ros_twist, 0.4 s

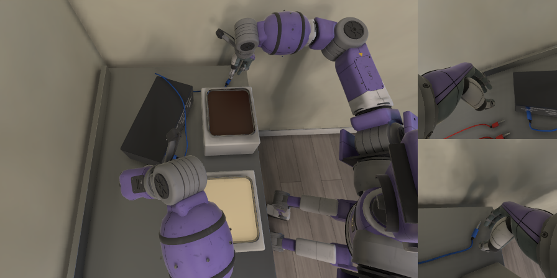R 516 -432 66, 16 31 -94, -30 -89 -34, 40, tips 15 19 125, 23 74 125, 6 74 125, -10 40 66. L 654 55 198, 6 -25 -97, -90 -43 6, 24, tips 15 -27 124, 24 -66 126, 6 -66 125, -10 -40 66. Base. Camera 486 134 749, 7 -37 -93, -97 -26 3

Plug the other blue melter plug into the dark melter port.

right_twist: {linear: {x: -0.016, y: 0.023, z: -0.071}, angular: {x: -0.06, y: 0.02, z: 0.00}}
right_gripper: {position: 0.040}
right_thumb: {thumb_x: 0.000, thumb_y: 0.000, thumb_z: 0.000}
right_index: {index_x: 0.000, index_y: 0.000, index_z: 0.000}
right_middle: {middle_x: 0.000, middle_y: 0.000, middle_z: 0.000}
right_ring: {ring_x: 0.000, ring_y: 0.000, ring_z: 0.000}
left_twist: {linear: {x: 0.000, y: 0.000, z: 0.000}, angular: {x: 0.00, y: 0.00, z: 0.00}}
left_gripper: {position: 0.024}
left_thumb: {thumb_x: 0.000, thumb_y: 0.000, thumb_z: 0.000}
left_index: {index_x: 0.000, index_y: 0.000, index_z: 0.000}
left_middle: {middle_x: 0.000, middle_y: 0.000, middle_z: 0.000}
left_ring: {ring_x: 0.000, ring_y: 0.000, ring_z: 0.000}
cmd_vel: {linear: {x: 0.000, y: 0.000}, angular: {z: 0.000}}
